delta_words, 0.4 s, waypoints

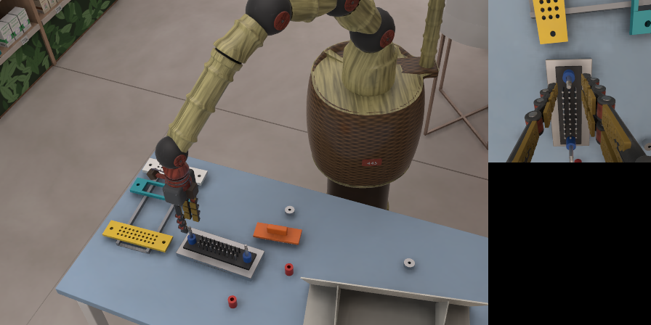R -267 1365 1081, 0 100 0, 40 0 92, 36. Base. Camera 1489, -6 72 69, 100 8 0

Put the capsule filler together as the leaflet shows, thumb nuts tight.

R left 22 up 12 away 76 cw 1 open 38 B500499500
